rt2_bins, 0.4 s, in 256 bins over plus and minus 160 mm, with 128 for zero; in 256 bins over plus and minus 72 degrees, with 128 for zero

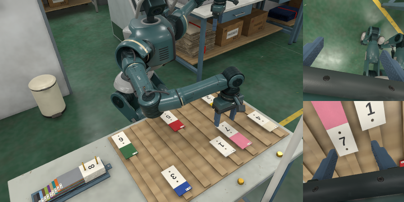R 505 -274 886, 0 -1 -100, -58 -81 1, 66. L 273 359 1013, 0 1 -100, 1 -100 -1, 110. Base. Camera 609 -1002 1570, -40 66 -63, 88 48 -6

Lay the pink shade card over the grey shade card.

0 140 141 105 128 127 137 101 128 128 128 128 128 128 0 128 128 128
